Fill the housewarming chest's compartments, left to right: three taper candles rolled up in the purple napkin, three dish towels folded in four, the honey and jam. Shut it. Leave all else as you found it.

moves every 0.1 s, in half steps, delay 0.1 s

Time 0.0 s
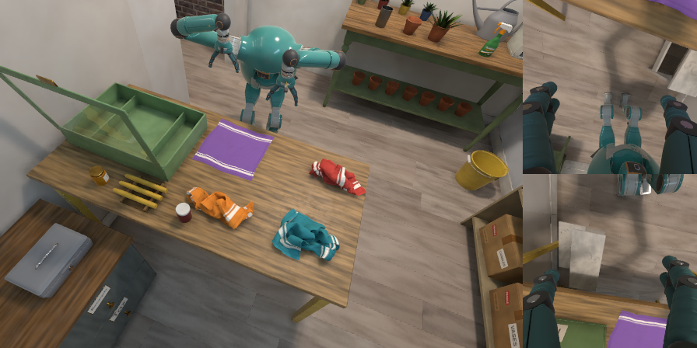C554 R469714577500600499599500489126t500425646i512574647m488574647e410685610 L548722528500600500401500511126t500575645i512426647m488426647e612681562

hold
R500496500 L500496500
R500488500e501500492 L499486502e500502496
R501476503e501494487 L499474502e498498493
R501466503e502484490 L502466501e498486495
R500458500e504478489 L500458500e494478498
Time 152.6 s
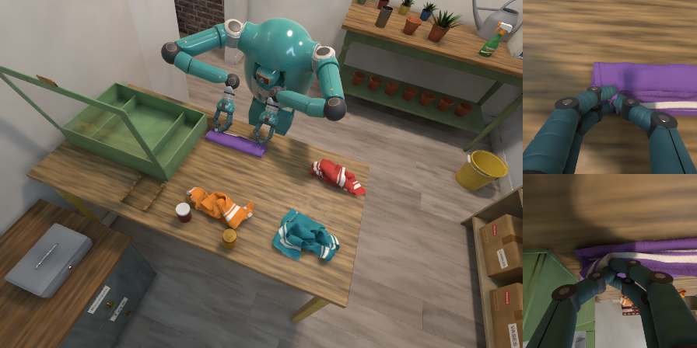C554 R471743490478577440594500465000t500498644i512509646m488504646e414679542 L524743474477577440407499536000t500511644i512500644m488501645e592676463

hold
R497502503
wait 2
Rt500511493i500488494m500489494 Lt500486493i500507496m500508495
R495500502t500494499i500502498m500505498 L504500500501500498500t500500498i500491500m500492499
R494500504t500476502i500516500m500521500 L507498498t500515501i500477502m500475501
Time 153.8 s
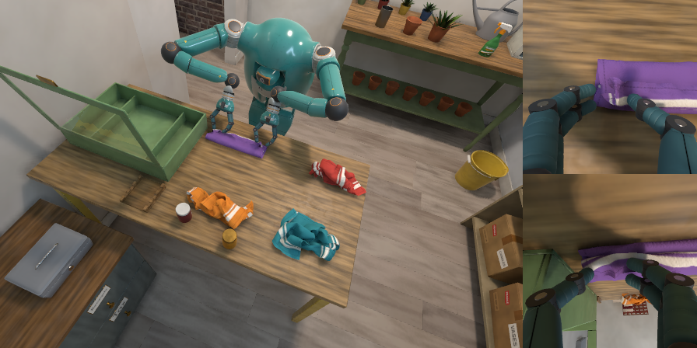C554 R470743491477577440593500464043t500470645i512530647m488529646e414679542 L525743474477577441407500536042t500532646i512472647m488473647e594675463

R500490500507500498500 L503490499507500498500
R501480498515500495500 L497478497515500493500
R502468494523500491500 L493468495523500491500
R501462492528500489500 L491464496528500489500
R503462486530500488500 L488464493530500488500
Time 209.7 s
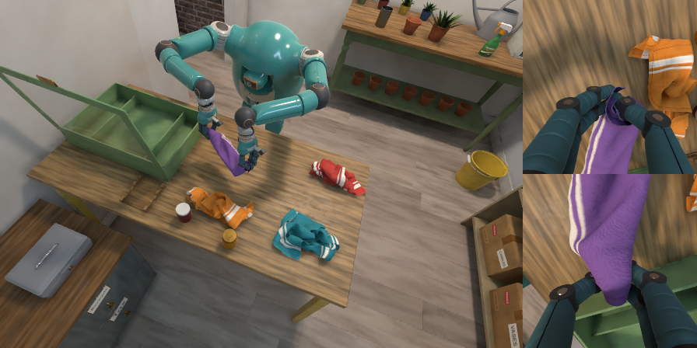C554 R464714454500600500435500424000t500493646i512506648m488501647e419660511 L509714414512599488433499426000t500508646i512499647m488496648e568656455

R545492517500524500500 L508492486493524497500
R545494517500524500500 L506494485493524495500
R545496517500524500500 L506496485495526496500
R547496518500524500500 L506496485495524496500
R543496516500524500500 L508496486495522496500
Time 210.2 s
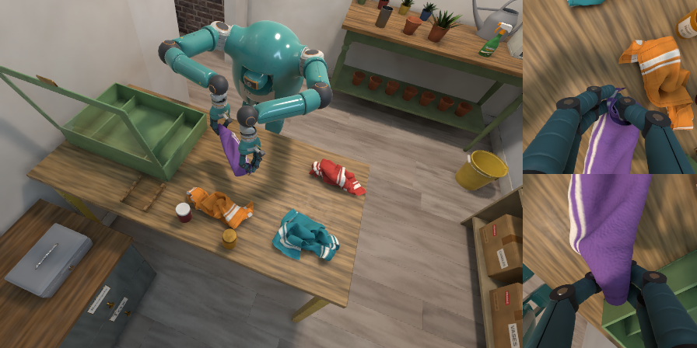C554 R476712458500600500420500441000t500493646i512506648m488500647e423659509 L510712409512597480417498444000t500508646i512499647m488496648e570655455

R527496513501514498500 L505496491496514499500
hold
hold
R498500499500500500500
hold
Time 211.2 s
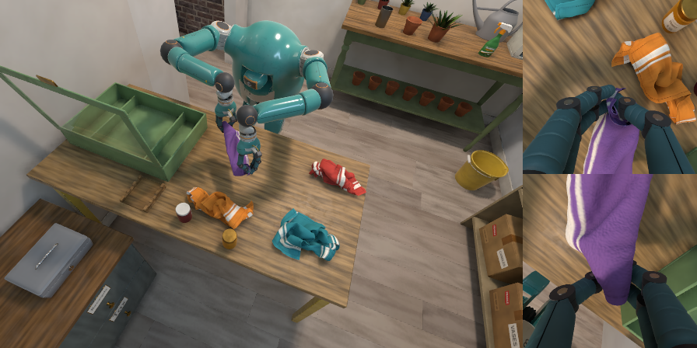C554 R480711461500600500412500452000t500493646i512506648m488500647e424658509 L508712407510597476411498455000t500508646i512499647m488496648e570655454

B506510450
B507512441
L500500500 B508513433
B509514428
B509515424
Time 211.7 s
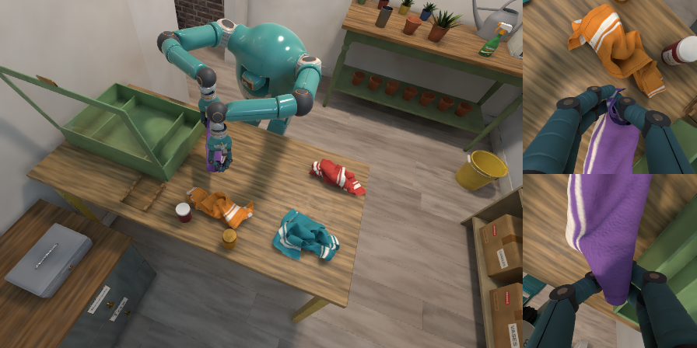C554 R461711468500600500404500471000t500493646i512506648m488500646e418658524 L477712409505597475403498475000t500508646i512499647m488496648e550655443

B509515422
B509515423
B509514426
B509513431
B508512438
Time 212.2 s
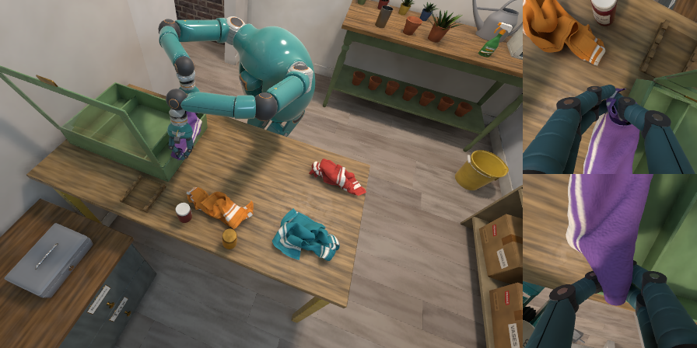C554 R440711482500600500400500499000t500493646i512506648m488499646e414658549 L439712422498597474400499503000t500508646i512499647m488496648e518655433

B507511446
B505509456
B503506468
B502504480
hold
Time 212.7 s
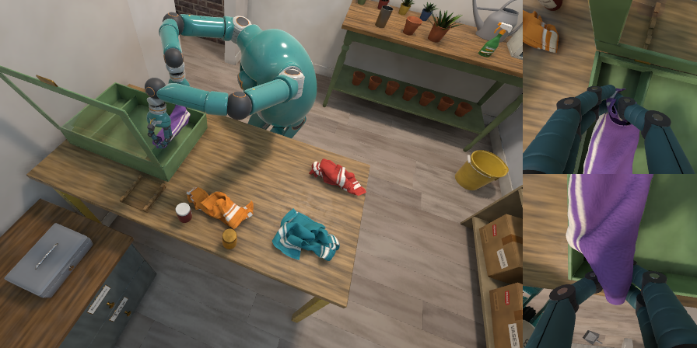C554 R429711494500600500401500516000t500493646i512506648m488499646e415658566 L418712434494597475402499520000t500508646i512499647m488496648e496655433

hold
hold
hold
hold
hold
R501516498 L498518499499500497500
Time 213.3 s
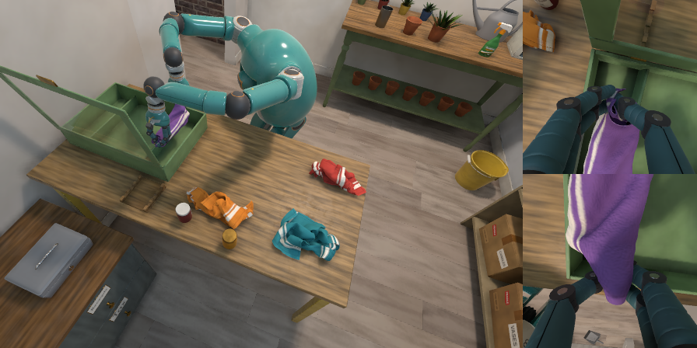C554 R428711494500600500401500517000t500493646i512506648m488499646e415658567 L417712435493597475402498520000t500508646i512499647m488496648e494655432

R501534498 L494534500497500492500
R501544498 L491544501495500490500
R501542498 L491542501497500490500
R503540499 L494540498497500492500
R503536499 L496534499497500492500
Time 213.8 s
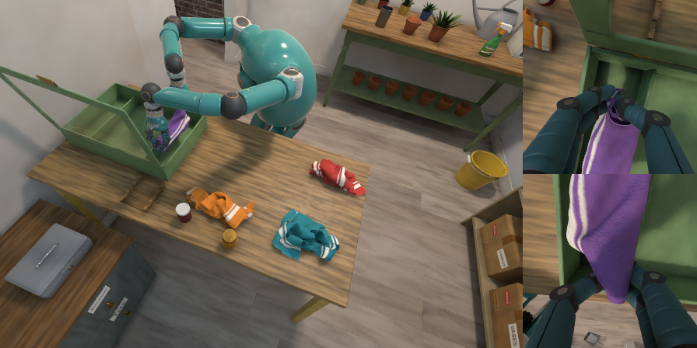C554 R428720494500600500401500517000t500493646i512506648m488499646e414662566 L416720435499596473402505520000t500508646i512499646m488496648e489659436

R502532501 L496532500497500492500
R500532500 L496532500498500495500
R503532499 L496530500498500495500
R503530499 L497530501498500495500
R504524500 L497526501498500495500
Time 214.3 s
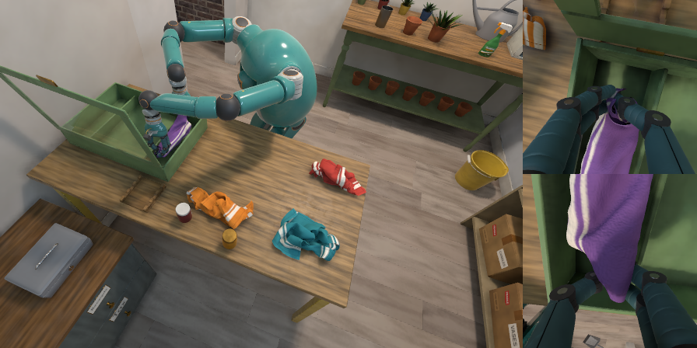C554 R429729493500600500401500517000t500493646i512506648m488499646e414668566 L415729435506595470403512520000t500508646i512499646m488496648e485664440

R504522500 L497520501
R505520498 L496518500
R505520498 L497518501
R504520500 L497518501
R504520500e501504498 L497518501498500499500
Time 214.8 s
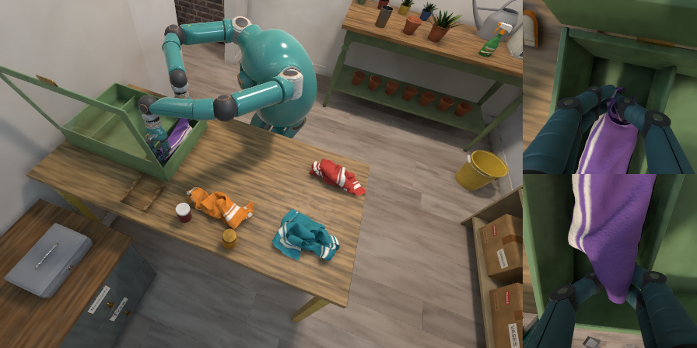C554 R430735493500600500401500517000t500493646i512506648m488499646e414671565 L414735435508595470403514520000t500508646i512499646m488496648e483668442

R505520498 L496520500
R505518498 L496518500
R503512499 L497510501501500498500
hold
hold
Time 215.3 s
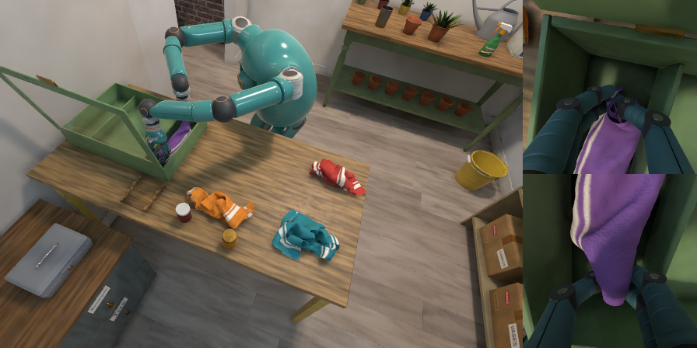C554 R431740493500600500401500517000t500493646i512506648m488499646e415673564 L413740435509595469403515520000t500508646i512499646m488496648e481671444

hold
hold
R502504501 L500504500
R504508501 L500506500
R504510500 L498510499
R504508500 L498510499
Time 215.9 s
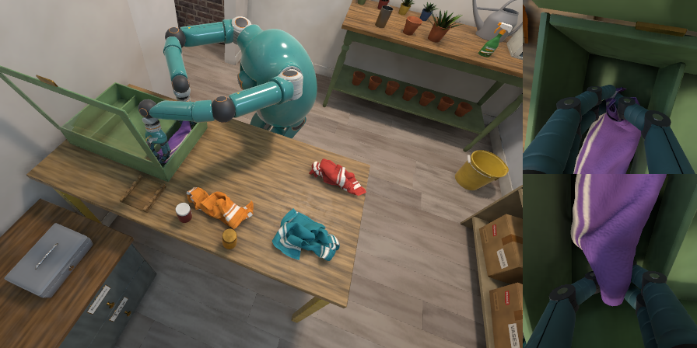C554 R432741493500600500401500517000t500493646i512506648m488499646e415674564 L413740435509595469403516520000t500508646i512499646m488495648e481671444

hold
hold
hold
R499498502t500519489i500482491m500488493 Lt500480489i500513493m500518491
R500498504t500506495i500495495m500501497 Lt500493494i500500497m500505495
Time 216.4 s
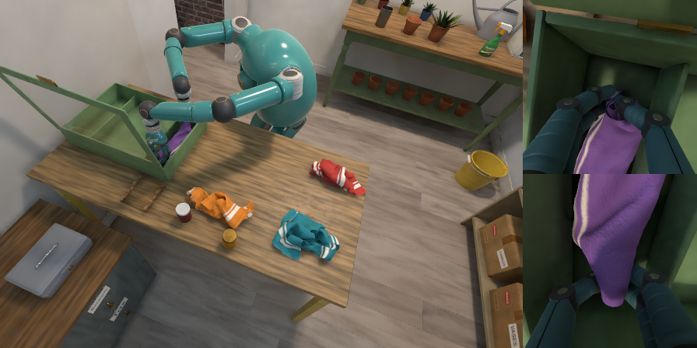C554 R432742493500600500401500517000t500493646i512506648m488499646e415674564 L413741435509595469403516520000t500507646i512499646m488495648e481672445

R502498507t500491499i500509498m500515500 L496500500t500508498i500486499m500490498
R503498508t500486500i500513499m500520501 L496498500t500514500i500481501m500485499
R503496508t500484501i500514500m500520501 Lt500515501i500481501m500485500
R502496505t500491501i500509501m500511501 L500498500t500509501i500490501m500491500
R502498505t500497500i500503500m500504500 L500498500t500503500m500497500
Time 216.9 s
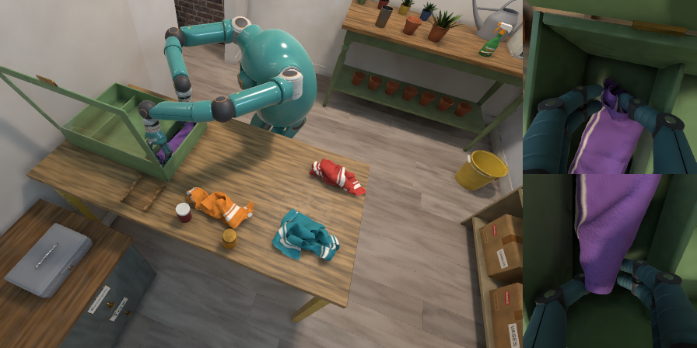C554 R433741494500600500401500517022t500479645i512519647m488519646e414674565 L413741435509595469403516520022t500520645i512481646m488481646e481672445

R502498505 L498498499
R504498506m500499500 L499498497t500499500
R504498506
L500498500
L500498500
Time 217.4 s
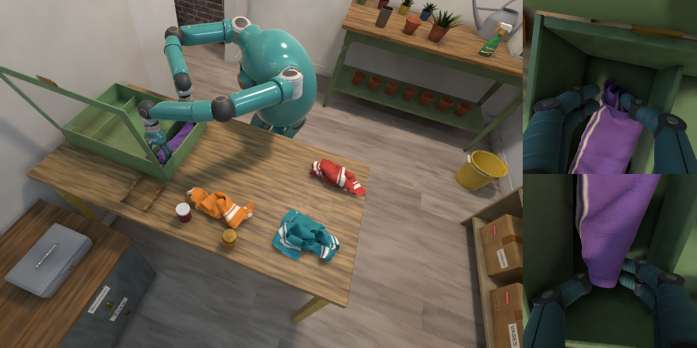C554 R433741496500600500401500517024t500479645i512520647m488520647e414674566 L412741435509595469403516520024t500521645i512480646m488480646e480671445

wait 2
Rt500500501
R502494501t500493501i500506500m500506500 L500494500t500506500i500494500m500494500
R502484501t500492500 L500484500
R502474501t500491500 L500476500
R504472501t500493500 L501476498i500498500
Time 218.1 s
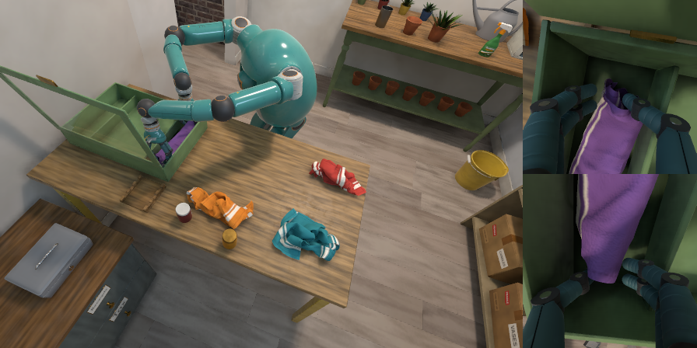C554 R433739496500600500401500517032t500475646i512525647m488524647e414673567 L412738435509595469403516520033t500526645i512475647m488475646e481671445

R504470500t500494500 L503474499
R500472500t500499500 L502474501
R498470499t500503500 L501472503
R498468499 L501470503
R498464499 L505464504500500504500
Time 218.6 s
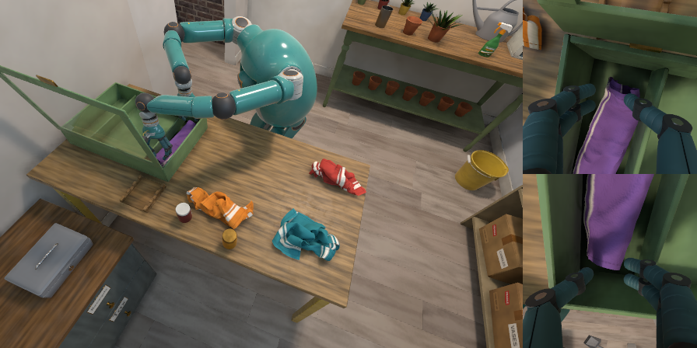C554 R434731496500600500401500517038t500471646i512526647m488526647e414669567 L413731435509595469403516520036t500527645i512474647m488474646e481667444

R501460498 L509460505503500508500
R500454494e504468495 L510454506503500510500
R500450494 L510450508503500510500
R498448493 L512448509505500508500
R499448491 L512446509505500508500
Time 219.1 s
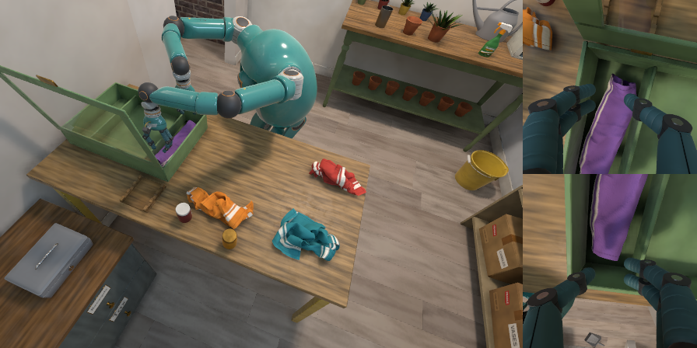C554 R434719495500600500401500517036t500472646i512526647m488526647e414662566 L415719436502596471402508520036t500527645i512474647m488474646e486660439

R500460494 L510462508503500508500
R501482498 L505482504
hold
hold
hold
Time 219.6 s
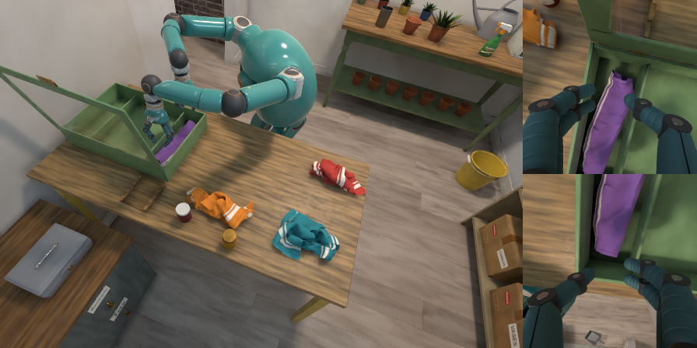C554 R434713494500600500401500517036t500472646i512526647m488526647e415658565 L416713438498596473402503520036t500527645i512474647m488474646e491655436

R494492504499484502500 L505492508503488503500
R488484510499468502500 L513484518507476509500
R482480513500462504500 L516480521508472512500
R482482514500462504500 L516482521509472510500
R484482513499464504500 L516482521509472510500
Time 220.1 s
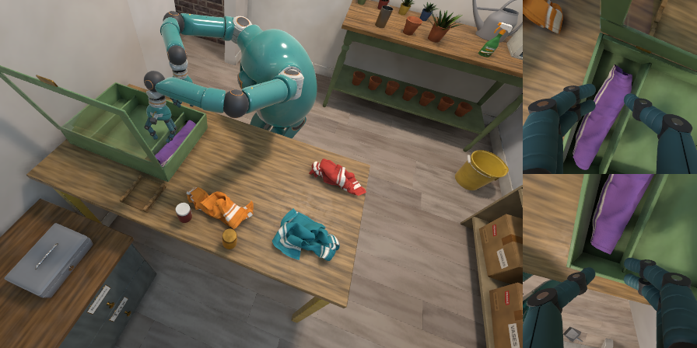C554 R431709496498600500400498495036t500472646i512526647m488526647e415658567 L419709441496597477400496504036t500527645i512474647m488474646e493654434

R484482513499464502500 L516480521509472510500
R484480513500462504500 L516480521508472512500
R482480514500462504500e498486516 L516480521508472512500e521484489
R484482513500462504500e498488516 L517482522509472510500
R484482513499462502500e497490518 L516482521511472511500
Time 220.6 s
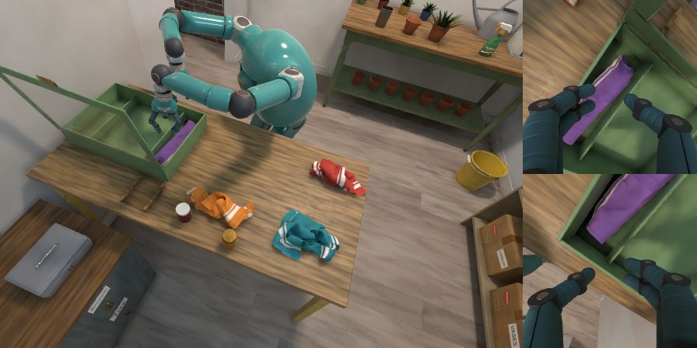C554 R426704500495600498408495461036t500472646i512526647m488526647e414656572 L423704447490598483404487477036t500527645i512474647m488474646e498651430

R482484513499462502500 L516484521511472511500
R482480514499464504500 L516482519508472512500
R482484514500464504500 L516484519509472510500
R482486514500462504500 L514484518509472510500
R482488513500462504500 L513488516508474507500
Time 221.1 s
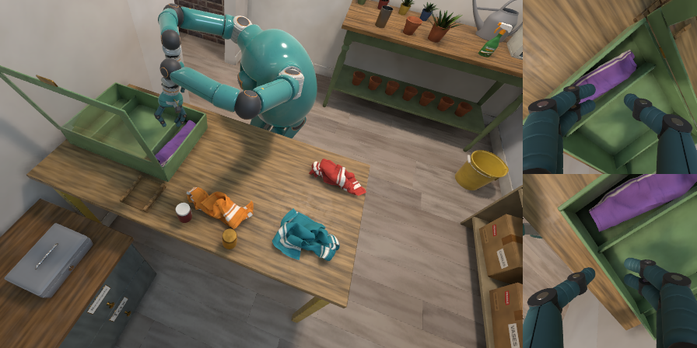C554 R422700503493600496427492432036t500472646i512526647m488526647e413654577 L427700453484598489415481452036t500527645i512474647m488474646e503649427

R484488513501462503500 L512490513507476505500
R487490512503464503500 L510490512505476504500
R488492510502464505500 L508490512504476501500
R488494510502462505500 L509492510504476500500
R488494510502462505500 L509494510506476502500
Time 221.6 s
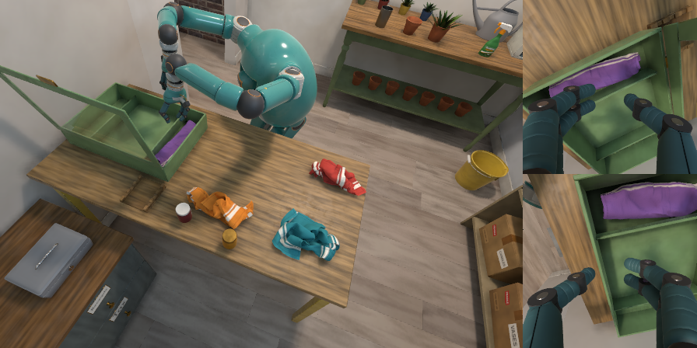C554 R418697507491599495455492411036t500472646i512526647m488526647e412654580 L430697456483598490429480432036t500527645i512474647m488474646e506647426

R488494510502464505500 L509494510506476502500
R488492510502464505500 L509494510504478501500
R485494511505462504500e500492511 L507494509504478501500
R485494511505462504500 L508494507504476500500
R488494510502464505500 L510494506506476500500e506490500
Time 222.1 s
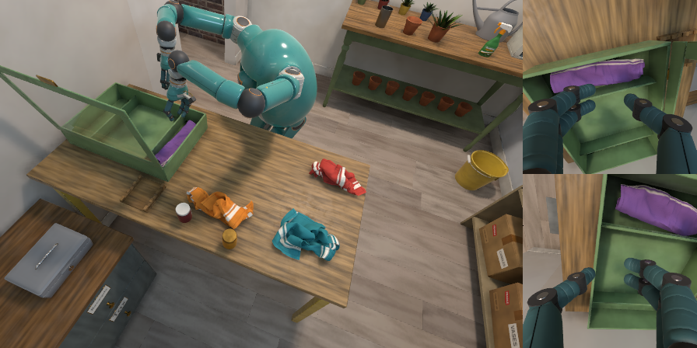C554 R414695510488599495489494401036t500472646i512526647m488526647e412653584 L432695459483598490446482418036t500527645i512474647m488474646e506646426

R487494512500464504500 L510494508506476502500
R487496512502462505500 L509494510504476501500
R485496511502462505500 L507496509504476501500
R485494511502462505500 L508496507504478501500
R485494511503462503500 L510494508506478500500
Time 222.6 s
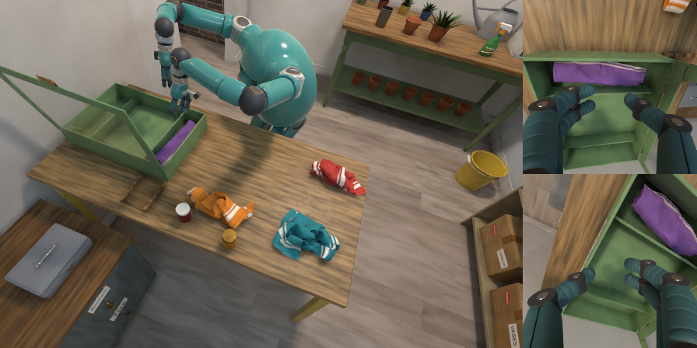C554 R410694513486599493523496403036t500472646i512526647m488526647e411653588 L435694461484598491466486407036t500527645i512474647m488474646e507644427

R488494510503464503500 L510494508506476500500
R488496510502466505500 L508494507504478501500
R491498507503478503500 L505498504502486501500
hold
R501500498500500500500 L500500500
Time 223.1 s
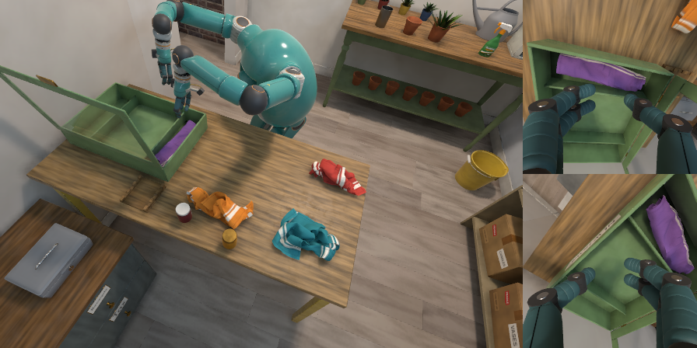C554 R407693515485599492549500413036t500472646i512526647m488526647e411654591 L437693463485598492482489402036t500527645i512474647m488474646e508643427

hold
B500500501
B500501507
B500504517
B500507530
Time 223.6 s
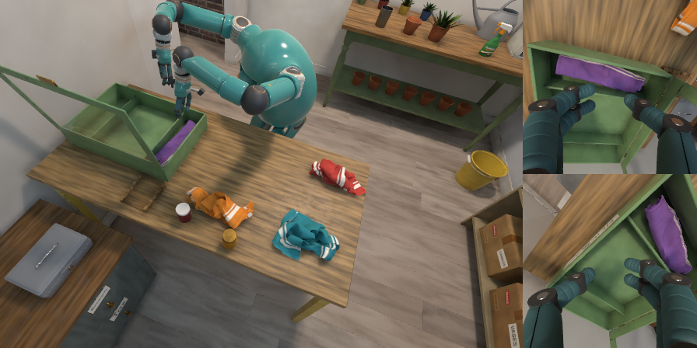C554 R408693513485598491550500413036t500472646i512526647m488526647e411654590 L438693461485599491483489402036t500527645i512474647m488474646e509643426

B501510542
B501512552
B500514561
B500516569
R502498501 B500517574
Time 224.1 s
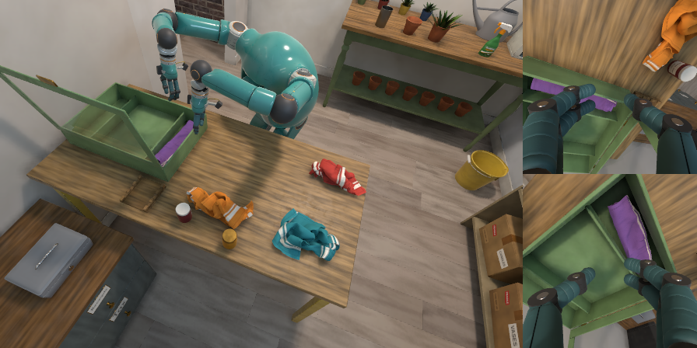C554 R420693485487599489565500424036t500472646i512526647m488526647e409654565 L459693440487599489502489401036t500527645i512474647m488474646e532643419

B501518576
B501518578
B500518577
B500517573
B500516567
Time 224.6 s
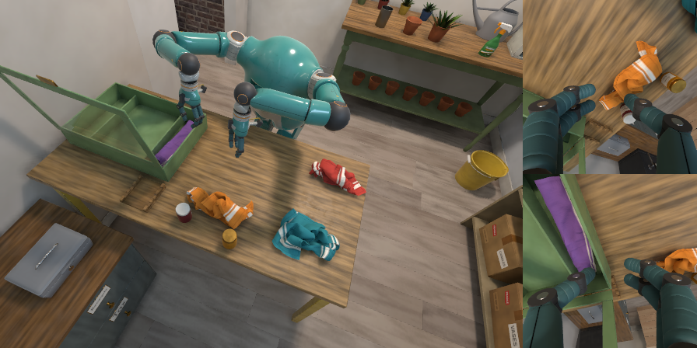C554 R449693447491599486584500445036t500472646i512526647m488526647e415654520 L499693414491599486530489405036t500527645i512474647m488474646e575643416

B500514561
B500512552
B501509541
B501507529
B500504517
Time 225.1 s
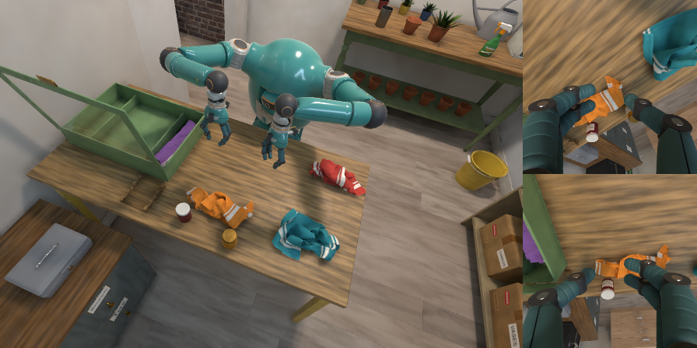C554 R475693427493599484593500463036t500472646i512526647m488526647e428654490 L530693404493598484548489413036t500527645i512474647m488474646e606643421

hold
hold
hold
hold
hold
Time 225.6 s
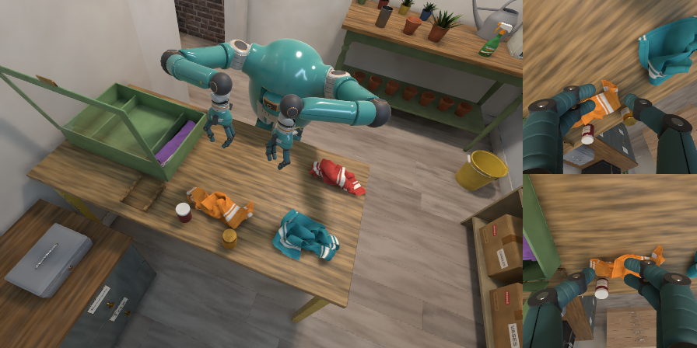C554 R477693425494598484593500464036t500472646i512526647m488526647e431654486 L533693404494599484549489414036t500527645i512474647m488474646e611643422

hold
hold
R501510498497486501500t500502500i500498500m500498500 L488516491502490501500t500498500i500502500m500502500
R501522496497472501500t500504499i500497499m500497499 L477534481501480503500t500496499i500503499m500503499
R500528496497466501500t500501500i500499500m500499500 L473544477501478503500t500499500i500502500m500502500
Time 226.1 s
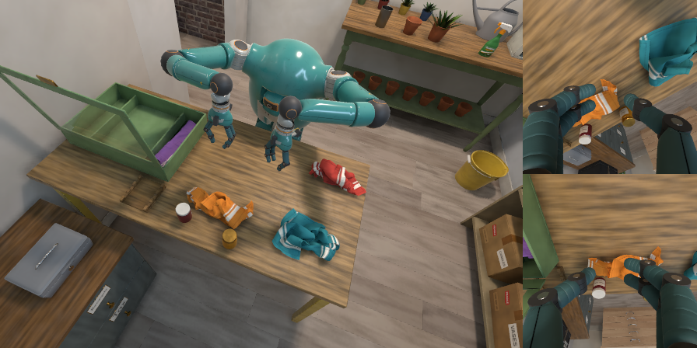C554 R477694425494598482596500471035t500473646i512525647m488525647e430655486 L531695403494599484553490416034t500526645i512475646m488475646e610643422

R499526497497466501500t500501500i500499500 L473542477503478503500t500495499i500504499m500504499
R501526498497466501500 L473540477503476503500t500501500i500499500m500499500
R501526496497466501500 L474540479503476503500t500501501i500499501m500500501
R501526496497466501500 L474542479501478503500t500502501i500499501m500499501
R501526496497466501500 L473540477500478504500
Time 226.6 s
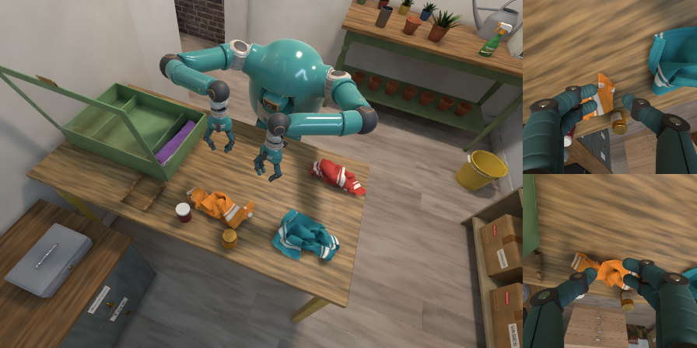C554 R477701424499598480600501502032t500475646i512524646m488525647e428660487 L524706397495599486570493429031t500525645i512476647m488476646e602649419

R501526496496466500500 L473540477500478504500
R501526496495466502500 L474540477501478503500
R501526496497466503500 L473540477503476503500
R501526496497466501500e493510506 L473542477503476503500
R501526496497466501500 L474540477501478503500
